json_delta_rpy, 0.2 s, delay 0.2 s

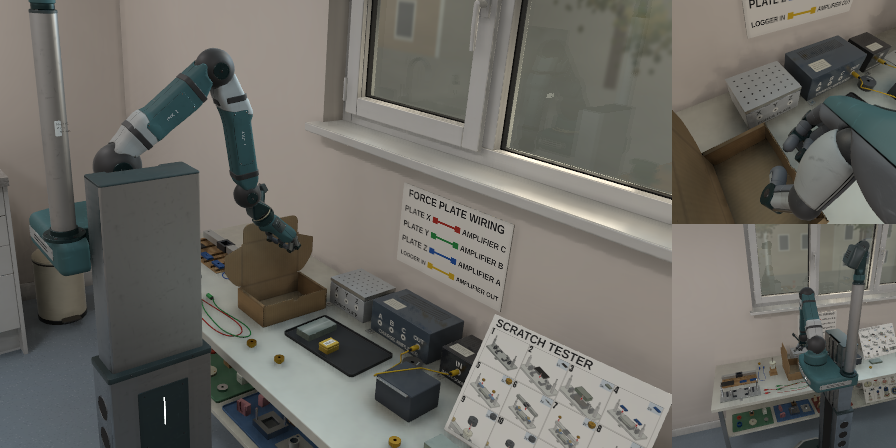R 37 -475 226, 50 -28 -82, -78 -56 -28, 11, tips 17 28 106, 18 66 107, 6 44 74. Base. Camera -1489 570 1012, 72 -59 -36, -62 -79 6

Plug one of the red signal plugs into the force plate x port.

{"arm": {"position": {"x": 27.5, "y": 6.7, "z": 24.9}, "rotation": {"roll": -0.4, "pitch": 2.6, "yaw": 7.4}}}
